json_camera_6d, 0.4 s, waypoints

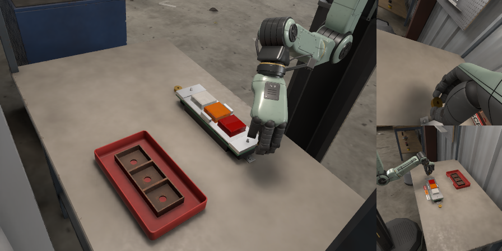R 186 42 765, -11 75 65, -11 64 -76, 19, tips 20 38 148, 31 76 149, 8 76 149, -13 50 69. Base. Camera 597, 10 -75 -65
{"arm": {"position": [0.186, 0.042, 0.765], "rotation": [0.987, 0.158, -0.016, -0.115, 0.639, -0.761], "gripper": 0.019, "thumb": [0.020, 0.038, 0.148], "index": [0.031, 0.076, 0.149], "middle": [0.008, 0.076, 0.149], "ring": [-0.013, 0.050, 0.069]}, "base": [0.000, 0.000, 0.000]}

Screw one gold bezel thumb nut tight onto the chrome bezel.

{"arm": {"position": [0.161, 0.019, 0.797], "rotation": [0.988, 0.152, -0.023, -0.116, 0.645, -0.755], "gripper": 0.004, "thumb": [0.021, 0.048, 0.145], "index": [0.030, 0.071, 0.148], "middle": [0.008, 0.072, 0.148], "ring": [-0.014, 0.052, 0.068]}, "base": [0.000, 0.000, 0.000]}
